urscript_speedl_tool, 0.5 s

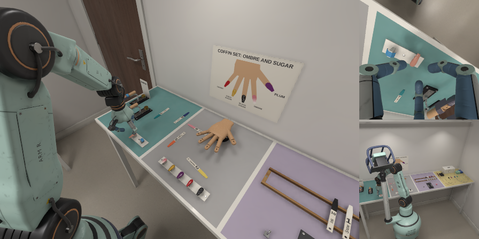R -277 540 558, 1 99 10, -74 -6 67, 45, tips 0 -37 140, 24 14 133, -24 13 133. Base. Camera 1449, -4 66 75, 100 6 0

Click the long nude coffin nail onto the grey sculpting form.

speedl(in_tool([-0.001, -0.017, 0.008, 0.11, 0.15, 0.00]), a=5)
rq_move(192)
set_thumb([0.000, 0.002, 0.002])
set_index([-0.007, -0.003, -0.002])
set_middle([0.004, -0.001, -0.003])
set_base([0.000, 0.000, 0.000])
